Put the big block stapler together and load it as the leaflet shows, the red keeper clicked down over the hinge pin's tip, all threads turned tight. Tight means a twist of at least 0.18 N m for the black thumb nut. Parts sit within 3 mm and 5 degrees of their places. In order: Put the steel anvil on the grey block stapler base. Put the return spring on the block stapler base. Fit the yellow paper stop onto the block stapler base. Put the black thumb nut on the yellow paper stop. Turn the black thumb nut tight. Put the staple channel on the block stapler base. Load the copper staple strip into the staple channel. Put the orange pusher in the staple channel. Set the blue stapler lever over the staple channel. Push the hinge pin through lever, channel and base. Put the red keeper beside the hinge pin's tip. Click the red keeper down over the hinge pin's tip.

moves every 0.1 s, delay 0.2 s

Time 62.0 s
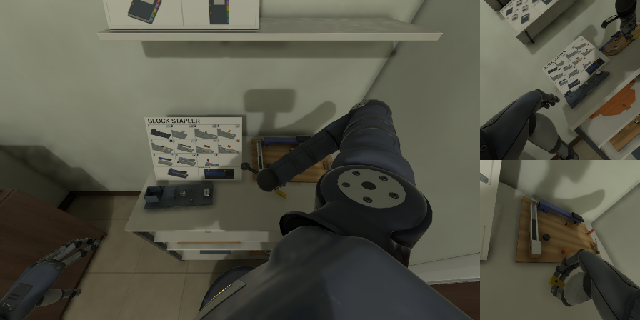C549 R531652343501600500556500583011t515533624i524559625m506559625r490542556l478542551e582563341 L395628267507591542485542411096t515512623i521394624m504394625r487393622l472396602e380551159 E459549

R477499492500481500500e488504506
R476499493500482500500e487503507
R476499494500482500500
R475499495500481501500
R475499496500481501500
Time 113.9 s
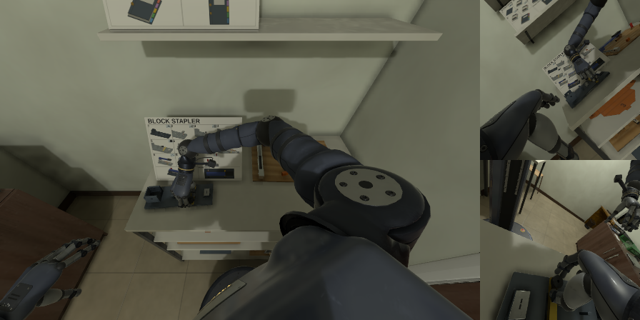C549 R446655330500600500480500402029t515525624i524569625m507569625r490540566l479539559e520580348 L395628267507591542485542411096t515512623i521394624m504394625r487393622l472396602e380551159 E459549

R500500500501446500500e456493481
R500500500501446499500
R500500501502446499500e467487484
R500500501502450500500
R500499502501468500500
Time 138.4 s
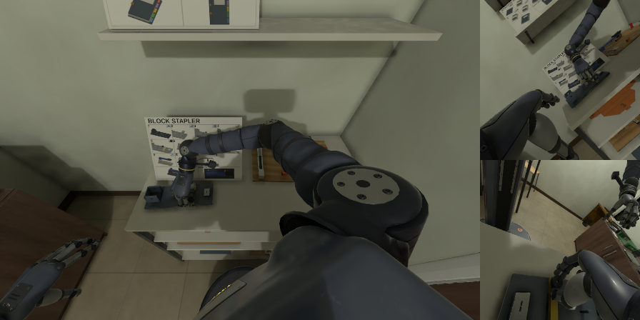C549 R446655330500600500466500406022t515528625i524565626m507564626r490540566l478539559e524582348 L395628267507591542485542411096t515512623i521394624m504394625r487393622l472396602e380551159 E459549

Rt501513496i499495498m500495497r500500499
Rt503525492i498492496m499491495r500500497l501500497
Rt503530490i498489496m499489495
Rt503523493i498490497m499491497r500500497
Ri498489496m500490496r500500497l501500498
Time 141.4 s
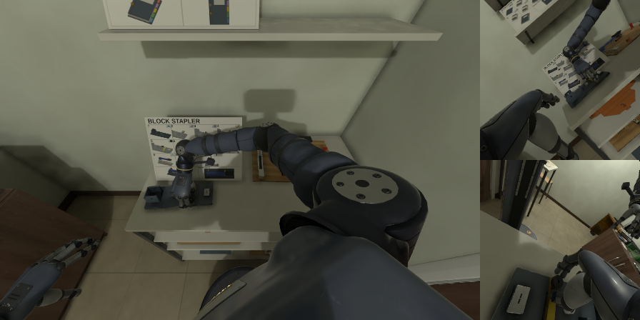C549 R446656330499600500490500400030t514524624i524569625m506569625r490540562l478540556e521584346 L395628267507591542485542411096t515512623i521394624m504394625r487393622l472396602e380551159 E459549

R501500500501445499500r500500502
R501500501501446499500r500500502l501500501e462489483
R501500501501446499500r500500502
R500500501501449500500
R500500501501468500500l500499501
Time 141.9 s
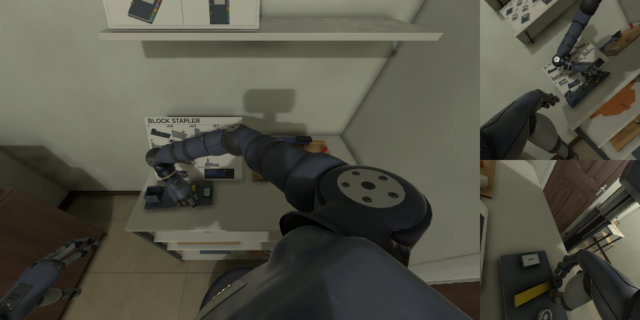C549 R446655330499600499572500431030t515524624i524569625m506569625r490540565l478540558e497579339 L395628267507591542485542411096t515512623i521394624m504394625r487393622l472396602e380551159 E459549

R501500501501488499500
hold
R500501501501500500500
Rt500504500i499497500m500497500
R500500499500501500500t500505499i499499500m500499500
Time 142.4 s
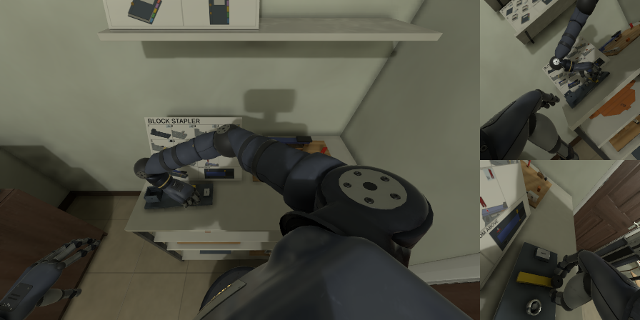C549 R446655330500600499596499473030t515524624i524569625m506569625r490540566l479539560e491577336 L395628267507591542485542411096t515512623i521394624m504394625r487393622l472396602e380551159 E459549

R500500499500502500500t501514497i499494499m500494499r500500498l500501498
R500500500500503500500t500502500i500499500m500499500r499500500l501500500
Rt500509498i500495499m500496499r500500498l501500498
R501500500500502500500t501515496i499492498m500494498r500500497l501500497
R501500500500506500500t501513496i499493498m500495498e501498502
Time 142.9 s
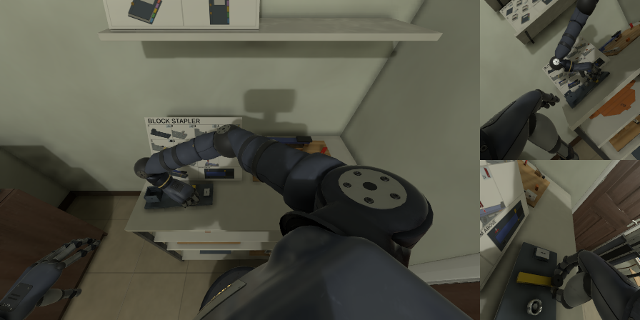C549 R446656330500600500595500470021t515530624i524567625m506565625r490540565l479539559e492578336 L395628267507591542485542411096t515512623i521394624m504394625r487393622l472396602e380551159 E459549

R501500500500524500500t501510497i499494499m500496499r500500497l501500497
R501500500500543500500t501507498i499496499m500498499r500500497
R501500501500552500500t501506499m500499500l500500498e526507513
R500500500500553500500t502506499r500501497l500500498
R500500500500554500500l500501498
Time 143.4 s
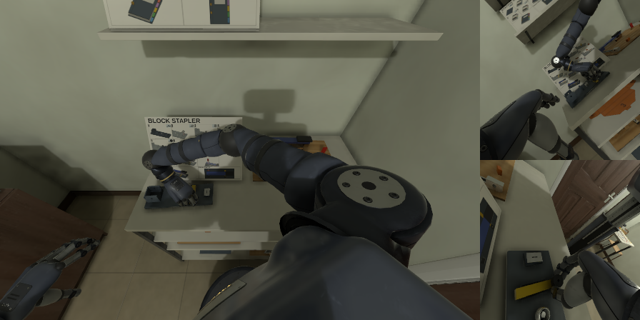C549 R446655330500600500573500432019t515531624i524565625m506564624r490540560l479539555e495579338 L395627267507591542485542411096t515512623i521394624m504394625r487393622l472396602e380551159 E459549

R500500500500554501500i500497500r500501498e547504519
R501500500500554501500t502505499i500498500l500501499
R501500500500554501500t502504499m500501500r499502499l500501499
R500500500500553501500t502503499r499501500l500501501
R500500500500552501500t502502500i499499500r500500502l500500502e545495508
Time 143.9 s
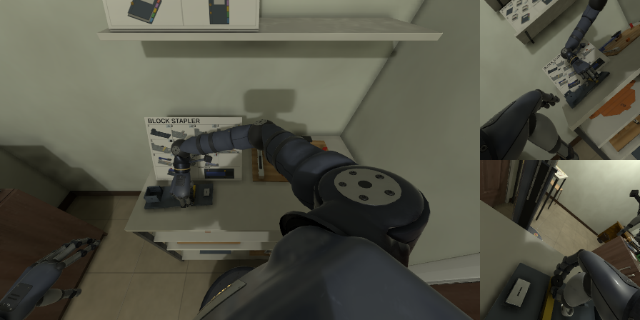C549 R446655330501600501482501402019t515530624i524565625m506564624r490541558l479540552e517581346 L395628267507591542485542411096t515512623i521394624m504394625r487393622l472396602e380551159 E459549

R500500499500546501500t502501500r500499503l500499503
R500500500500539500500t502503499
R500500500499534500500t502502499
R500500499499522501500t501503499m500499500r500500501l501500501
Rt502505499i500498499m500498500
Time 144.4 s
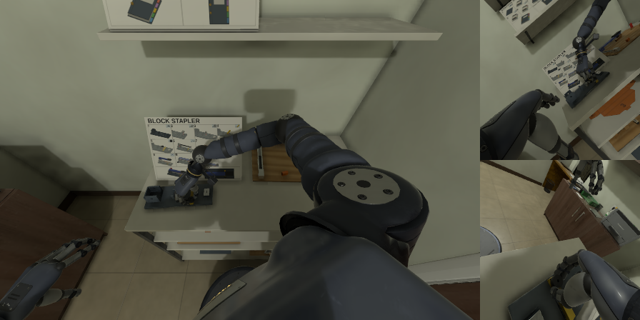C549 R446655331501600501418501443021t515529624i523565626m506565624r490541560l478540555e537579350 L395628267507591542485542411096t515512623i521394624m504394625r487393622l472396602e379551159 E459549

Rt500507499i500497499l501500500
Rm500498500r500501498l500501498
Rt501505499i500498500m500499500
R499500499500499500500t501502500i500499500m500500499r500500499l501500500
R499500499500498500500t501499500i500501500m500501500r500499501l500500501
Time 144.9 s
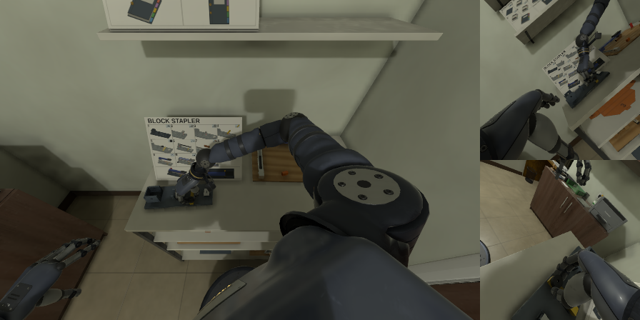C549 R446655330500600500409500460019t514530624i523564625m506563625r490542560l478541554e540578350 L395628267507591542485542411096t515512623i521394624m504394625r487393622l472396602e380551159 E459549

R500500499500497500500t501498500i500503500m500503500
R500500500500496500500t501497500i500504500m500504501r500500501l500500501
R500500500501485499500m500503500
R500500500501472499500i500501500
R499500500500465500500m500502500r500500502l500500501e481512495
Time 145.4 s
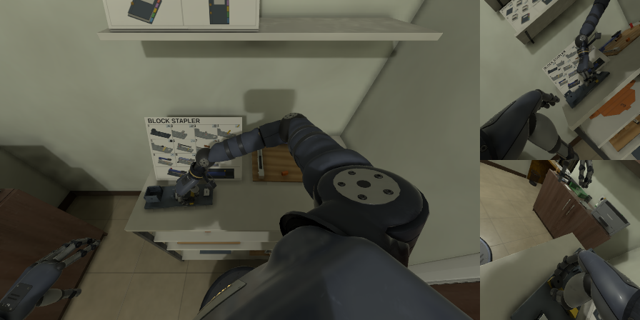C549 R446655330500600500411500454025t514527624i524568625m506566625r490541561l478540555e540578350 L395628267507591542485542411096t515512623i521394624m504394625r487393622l472396602e380551159 E459549

R499500500499458500500t500499500i500501500r500499503l501499503
R500500500499455500500m500502501
R499499500500470501500r500499503l501499503
R500500500500489500500r500500502
Rr500500502l500500501
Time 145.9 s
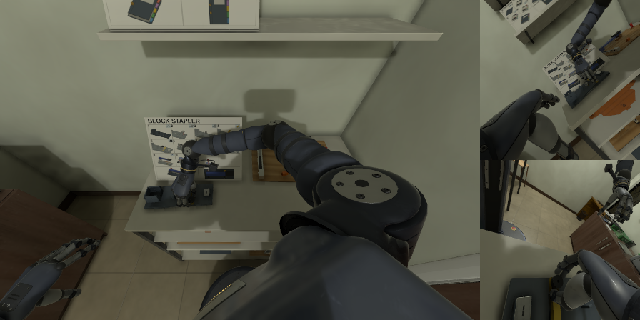C549 R446655330500600499462499408028t515525624i524569625m506569625r490540564l479539558e527583348 L395628266507591542485542411096t515512623i521394624m504394625r487393622l472396602e380551159 E459549

Rt500499500
hold
R499500500
hold
R499500500
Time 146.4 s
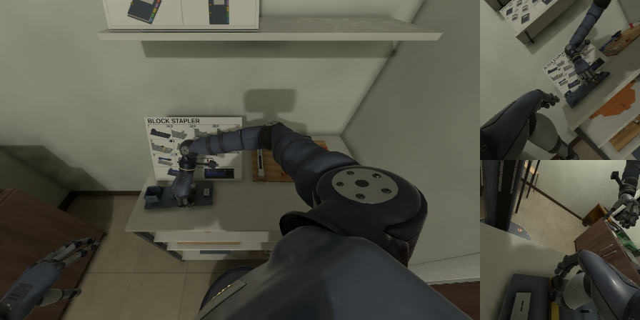C549 R446656330500600499466499406029t515525624i524569625m506569625r490540566l479539559e525583347 L395628266507591542485542411096t515512623i521394624m504394625r487393622l472396602e379551159 E459549

hold
hold
hold
Rt500505500i500495500m500495500
hold
Rt500505500i500495500m500495500
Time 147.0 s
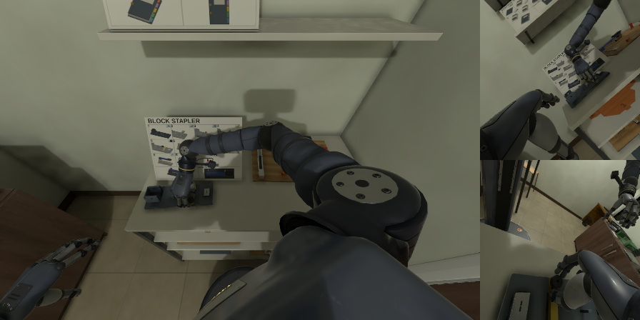C549 R446656330500600500465500406029t515524624i524569625m506569625r490540566l479539559e524583347 L395628267507591542485542411096t515512623i521394624m504394625r487393622l472396602e380551159 E459549

Rt500504500i500495500m500495500
Rt500499500i500495500m500495500
Ri500500499m500495500
Rt500502499i500498499m500499499
Rt502514496i499493498m500496497r500500499l500500499
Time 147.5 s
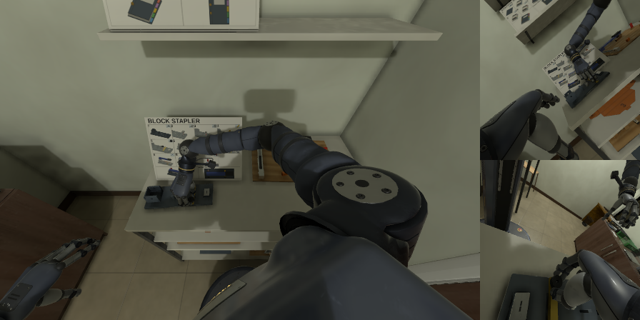C549 R446655330500600500465500406019t515527625i524563626m506561626r490540566l479539559e525583347 L395628267507591542485542411096t515512623i521394624m504394625r487393622l472396602e380551159 E459549

Rt503524493i498488497m499491496r500500497l500500497
Rm499491496l501500497
Ri498488496r500500497
Rr500500497l501501498
Rl500500498
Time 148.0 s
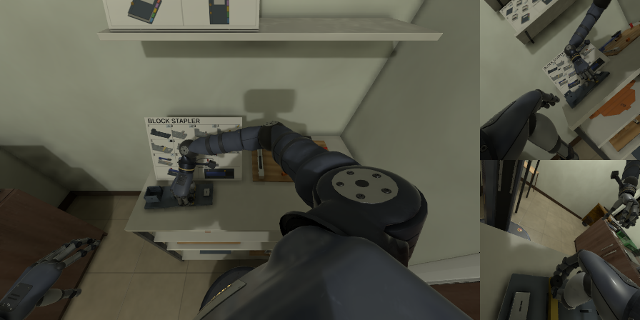C549 R446656330500600500465500406016t514530624i524563626m506560625r490540563l479539557e524583347 L395628267507591542485542411096t515512623i521394624m504394625r487393622l472396602e380551159 E459549

Rr500500497l500500498
Rr500500497l500500498
hold
Rr500501498l500501498
R501500500
hold
Rr499501499l500501499
hold
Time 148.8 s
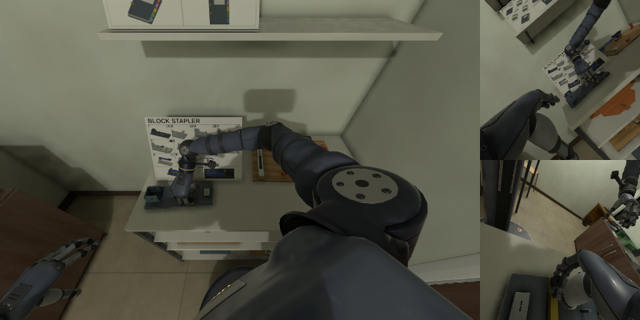C549 R446656330500600500465500406016t514530624i524562625m506560625r491541558l479541552e525583347 L395628267507591542485542411096t515512623i521394624m504394625r487393622l472396602e380551159 E459549

hold
R501500500501522500500r500501499
R501500500501543500500e537495506
R502500500500545501500t503522492i498487495m500491496r500501499
R502500500500539501500t504525491i497486495m500490495
R501500499500535500500t505529489i497484494m500487494
R501500499499523500500t506528489
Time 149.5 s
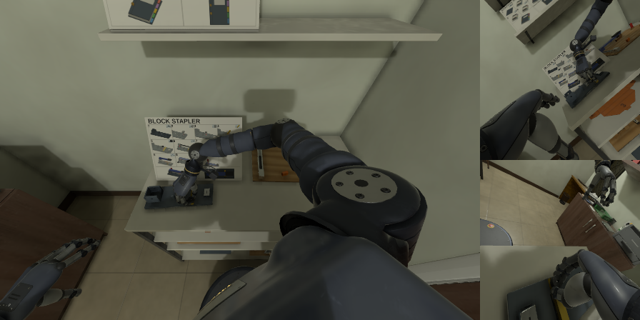C549 R446656331500600500427501431015t513531624i524562625m506560625r490542556l478541551e535582349 L395628267507591542485542411096t515512623i521394624m504394625r487393622l472396602e379551159 E459549

hold
Re500497501
hold
hold
R500500498500499500500t505523492i498487496m499490496
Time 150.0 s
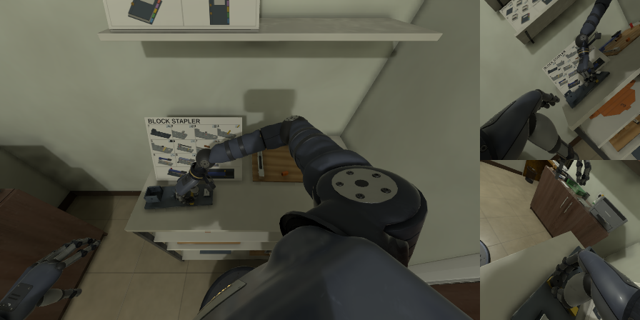C549 R446656331500600500409500460015t513531624i524562625m506560625r490543556l478541551e541580350 L395628267507591542485542411096t515512623i521394624m504394625r487393622l472396602e380551159 E459549

R500500498500498500500t502509498i499495499m500496499
R500500498500497500500t500499500i500501500m500501500
R500500498500495500500t500498500i500502500m500502500
R501500499500483500500t500498500i500503500m500503500
R500500500501470500500t500497500i500504500m500504500e485509497
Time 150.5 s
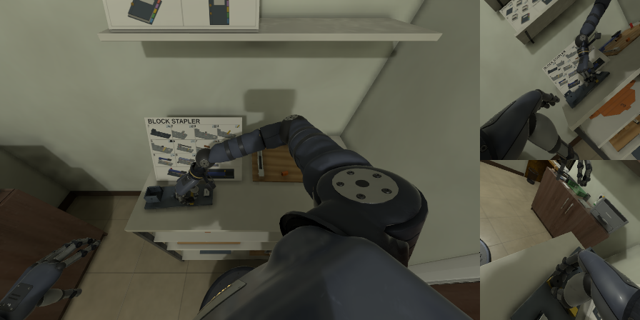C549 R446656331500600500410500457017t513529624i524563626m506560625r490543556l478541551e540580350 L395628266507591542485542411096t515512623i521394624m504394625r487393622l472396602e380551159 E459549

R499500500500462500500t501496500i500505500m501507500r500498503l500499503e478515494
R499500499500455500500r500498506
R499500499500449500500i499502500m500504500r500498506l501497504
R499499500500446500500t501500500r500500502l501499504
R499500500500446500500r500500502l501499504e446495489
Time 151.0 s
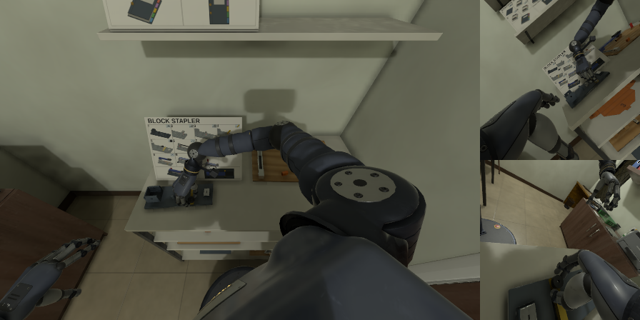C549 R446656330500600500446500416029t514525624i524569626m507568625r490541559l478541553e531584348 L395628267507591542485542411096t515512623i521394624m504394625r487393622l472396602e380551159 E459549

R500500500500446500500r500500502
R500500500501446499500l500500502e450489484
R500500501501445499500r500500502
R500500501501445500500r500500502l500500501e462489484
R500500500501446500500r500500502
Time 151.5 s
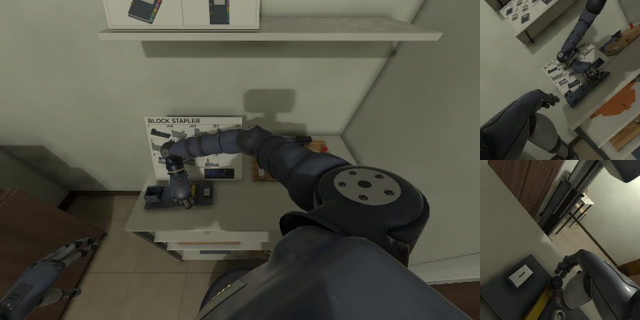C549 R446655330499600499531499405030t515525624i523570626m506569625r490540564l479539558e505582342 L395628267507591542485542411096t515512623i521394624m504394625r487393622l472396602e380551159 E459549

R500500501502451500500
R500500501501470500500
R500500501501489500500
hold
hold
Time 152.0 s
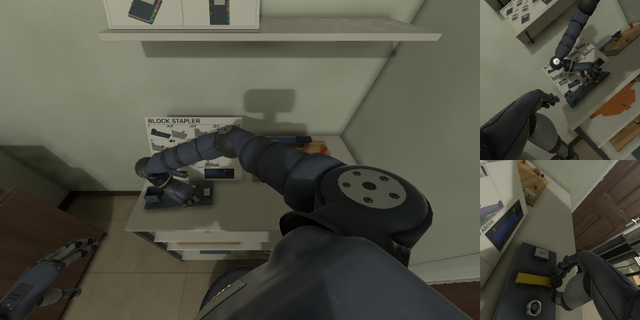C549 R446656330500600499595500469030t515525624i523570626m506569625r490540566l479539559e492578336 L395628267507591542485542411096t515512623i521394624m504394625r487393622l472396602e380551160 E459549

R500500500500501500500t500504500i500495500m500495500
R500500500500502500500t500507499i500496499m500497499r500500499
R500500500500503500500t500503500i500496500m500497500r500500501
R500500501500503500500t501507498i500495499m500497499r500500499
R500500501500503500500t501512497i499493498m500494498r500500497l501500497
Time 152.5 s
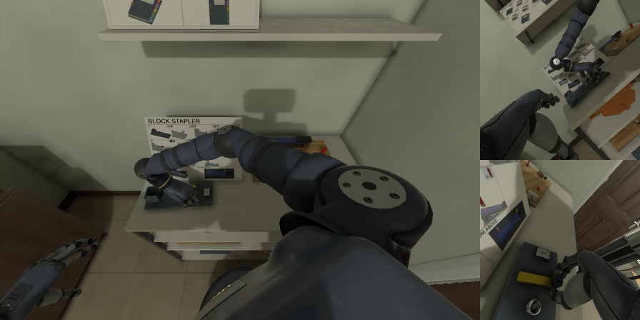C549 R446656330500600500596500472023t515528624i523566625m506566625r490540566l479539559e492578336 L395628267507591542485542411096t515512623i521394624m504394625r487393622l472396602e380551159 E459549

R500500500500506500500t501511497e500498501
R501500500500523500500t501509498r500500497
R500499500501542500500t502507498m500498500r500500497l501501497
R500499500500552500500t501503499i500497499m500500501e525507513
R501500500500554500500i500497500r500500497l500500498
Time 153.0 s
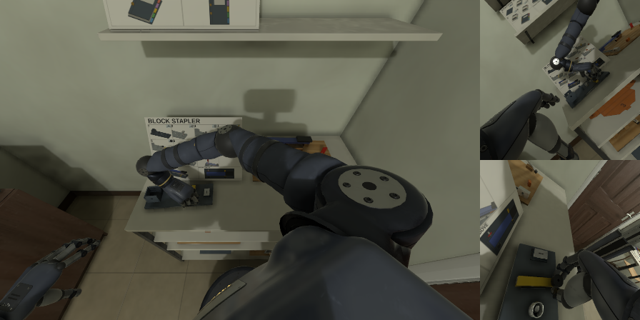C549 R446656330500600500589500455018t514531624i523565625m506563624r490540563l479539557e493579336 L395628267507591542485542411096t515512623i521394624m504394625r487393622l472396602e380551160 E459549

R501500500500554500500t501503500i500498500r500501498l500501498
R500499500500553500500e546506517
R501500500500553501500t503503500r500502499l500501500
R501500500500554501500t504502500r500501500e554503513
R501500500500554501500i499499500m500501500r500500501l500500502
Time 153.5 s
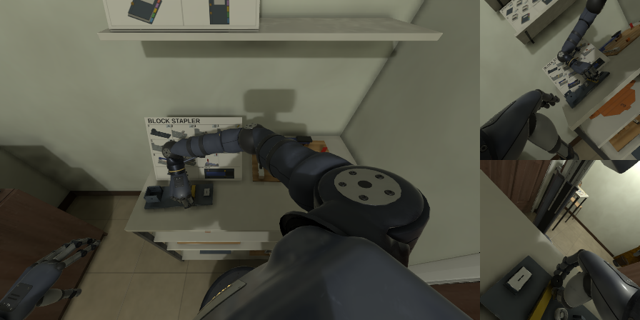C549 R446656330501600501522500402020t513529624i524564625m506564625r490540559l479540553e511583344 L395628267507591542485542411096t515512623i521394624m504394625r487393622l472396602e380551159 E459549

R501500500500552501500t502501500r500499502l500499502e547495508
R501500500500546501500r500499503l500499502
R500500499500540501500t501500500i500499500l500499502
R500500499500534501500r499500502
R500499500500521501500r499500502l501500502
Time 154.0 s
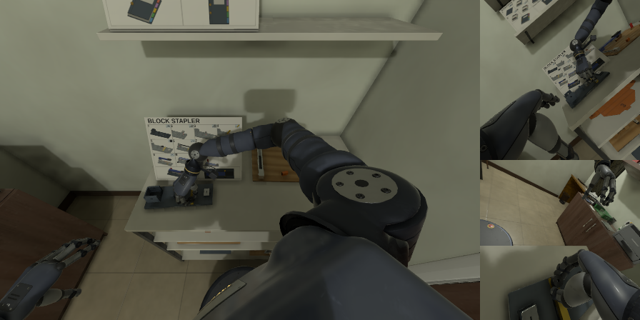C549 R446655331501600500427501432021t515529624i523565626m506565625r491541561l478540555e536581349 L395627267507591542485542411096t515512623i521394624m504394625r487393622l472396602e379551159 E459549

Rt500501500
hold
Rr500500501
Rt500500499
R500500500500499500500t500501500i500500499
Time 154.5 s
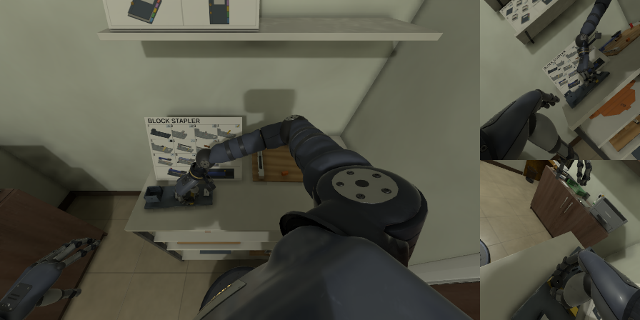C549 R446655330500600500409500459022t515528625i524565626m506565625r490540564l479539558e541580350 L395628267507591542485542411096t515512623i521394624m504394625r487393622l472396602e380551159 E459549

R500500500500498500500t500499500i500501500m500501500r500500499
R500500500500498500500t500498500i500503500m500503500
R500500500500496500500t500496500i500504500m500504500
R500500500500483499500i500504500r500500501
R500500499500470500500t500498500l500500501
R499500500499463500500i500501500r500500502e478513494
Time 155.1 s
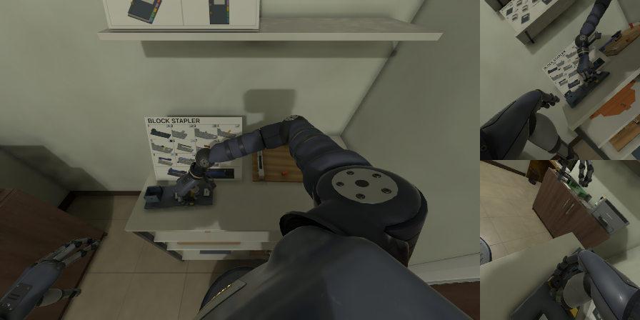C549 R446655331500600500410500456027t515526625i524567626m506567625r490540564l479539558e541580350 L395628267507591542485542411096t515512623i521394624m504394625r487393622l472396602e380551159 E459549

R500501500499456500500
R500500499500457500500i500499500l500500501
R499499499500474500500t500501500
R499499500500491500500t499501500
hold
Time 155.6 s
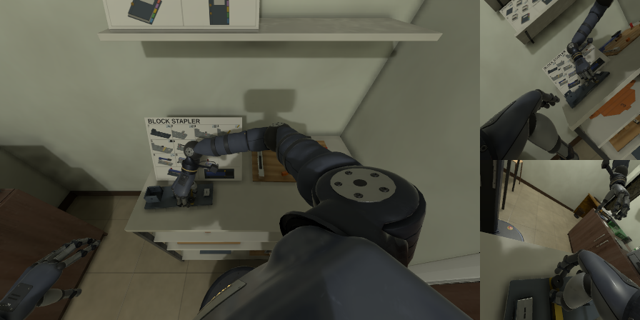C549 R446656330500600500458500409031t516524625i524570626m506569625r490540566l479539559e528585347 L395628266507591542485542411096t515512623i521394624m504394625r487393622l472396602e380551159 E459549

Rt496503499
Rt497507499i500494500m500495500
Rt499506500
Ri500494500m500495500
Rt500498500i500496500m500495500
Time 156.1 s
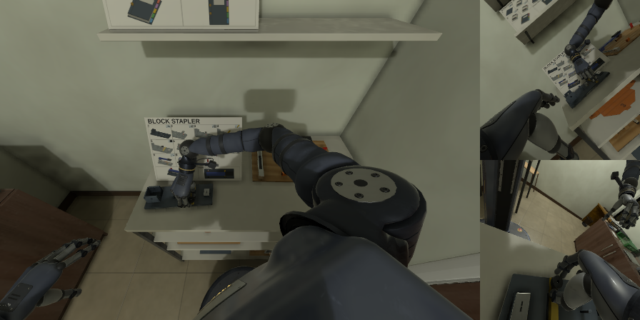C549 R446656330500600499466500406027t514526624i524568626m506568625r490540566l478539559e525585347 L395628267507591542485542411096t515512623i521394624m504394625r487393622l472396602e379551159 E459549

Ri500499500m500495500
Rm500495500
Rt501503500i499496499m500499500
Rt502515497i499490497m500495497r500500499l501500499
Rt503525492i498486495m499490494r500500497l501500497
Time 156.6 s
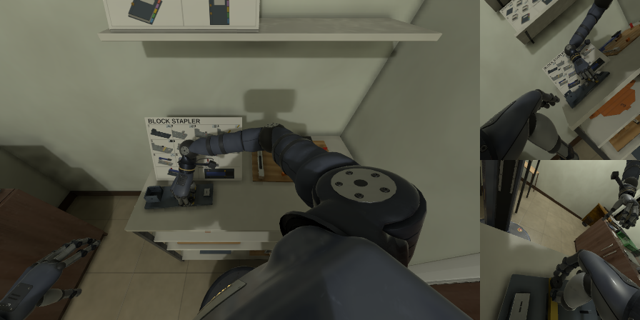C549 R446656330500600500466500406021t514526624i524564626m506560626r490540566l478539559e525585347 L395628267507591542485542411096t515512623i521394624m504394625r487393622l472396602e380551160 E459549

Rt502521493m499491495
Rr500500497l501500497
Rt502519494m500492497r500500497l501500498
Rl500500498
Rr500500497l500500498
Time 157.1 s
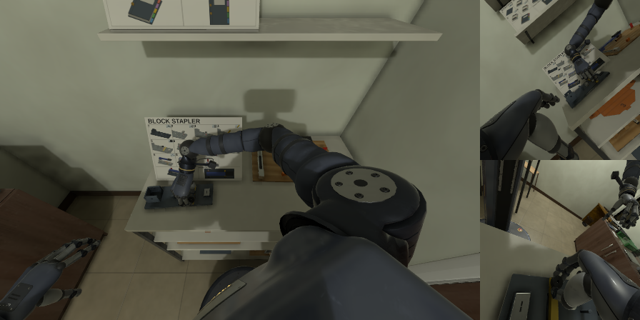C549 R446656330500600500466500406016t514530624i524562626m505559624r490540562l479539556e525585347 L395628267507591542485542411096t515512623i521394624m504394625r487393622l472396602e380551159 E459549

hold
R500500500500506500500r500501497l500501498
R501500501501526500500
R501500501501543500500e536495506
R501500501500544500500t504521493i497486496m500491496r500501498l500501498
R501500501500540500500t506524491i497485495m500489495
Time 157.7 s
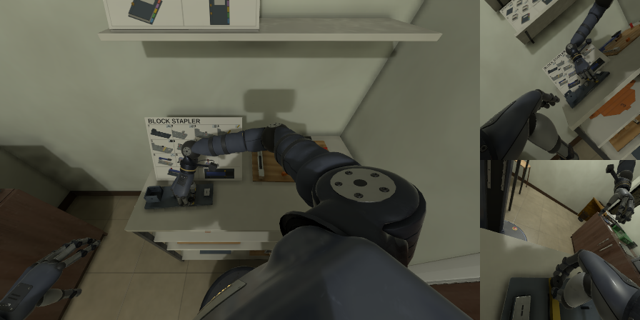C549 R446656330501600500451501413016t513530624i524562625m506559625r490541558l478540553e530585347 L395628267507591542485542411096t515512623i521394624m504394625r487393622l472396602e380551159 E459549

R501500501500533501500t507527490i497484494m499487494r500501499l500501499
R501500500500519501500t508527490r499502499
hold
Rt510527490
hold
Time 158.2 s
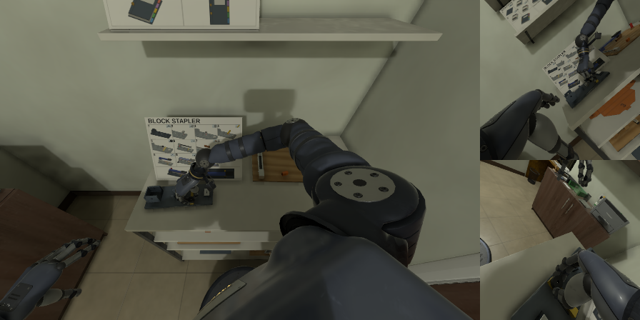C549 R446656330500600500409500459015t511530624i525561625m506560625r490542556l478542551e542582349 L395628267507591542485542411096t515512623i521394624m504394625r487393622l472396602e380551160 E459549

hold
R500500500500499500500t507518494i498490496m500492496
R500500500500498500500t502504499i499498499m500498499
R500500500500498500500t500499500i500501500m500501500
R500500500500496500500t500498500i500502500m500502500
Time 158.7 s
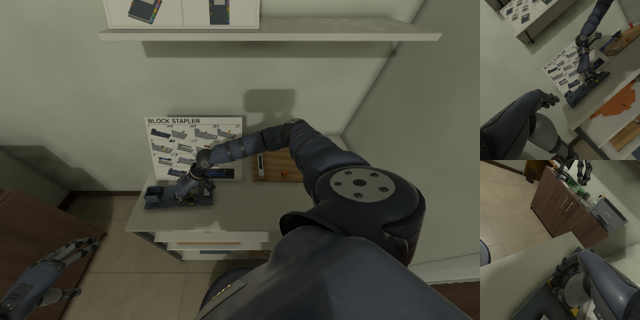C549 R446656330500600500409500459015t511530624i525561625m505560625r489543556l478542551e542582349 L395628267507591542485542411096t515512623i521394624m504394625r487393622l472396602e380551159 E459549

R500500501500484500500t500497500i500503500m500503500
R500500501500470500500t501495500i500506500m500506500r500499501l500500501
R500500500500461500500t502496500i499507500m500507500r500498504l501498503
R499500499500455500500t503498500r500499503l500499503e464503497
R499499500499459500500t503500500i499501500m501502500r500499506l501498505
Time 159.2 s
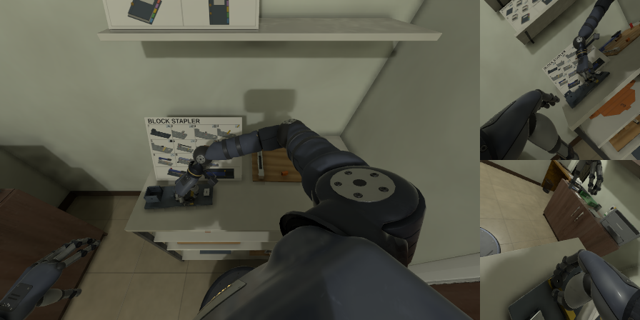C549 R446656331500600500422500438024t511526624i525566626m506564625r490543556l478542551e538583349 L395628267507591542485542411096t515512623i521394624m504394625r487393622l472396602e379551159 E459549

R499499500500477500500l500500503
R500500500500493500500r500500502l500500503
R501500500r500500502l500500502
Rr500500502
Rt501504500i500495500m500495500r500499503l501499502
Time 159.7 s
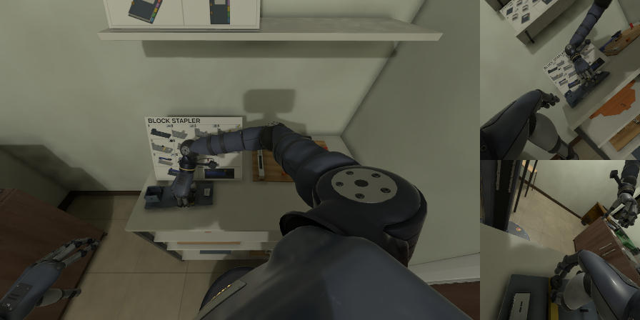C549 R446655330500600500464500407030t514524624i524569625m506569625r490541563l478540557e526584347 L395628267507591542485542411096t515512623i521394624m504394625r487393622l472396602e380551159 E459549

hold
Ri500494500m500495500
Rt500503501i500494500m500495500
Ri500494500
Rt500498500i500500499m500495500
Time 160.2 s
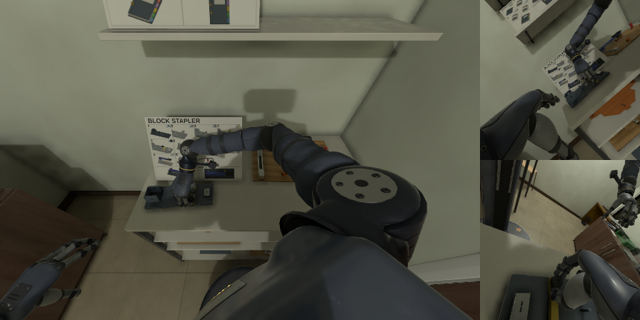C549 R446655330500600500464500407022t515528624i524565626m506564625r490540566l479539559e526584347 L395628267507591542485542411096t515512623i521394624m504394625r487393622l472396602e380551159 E459549

Rt501509498i499494498m500497499
Rt502521493i498488496m499492496r500500497l500501498
Rt503526491i498486496m499490495l501500497
Rt503521493i498488496m499491496r500500497l501501497
Rt503521493i498486496m500490496r500500497l501501498
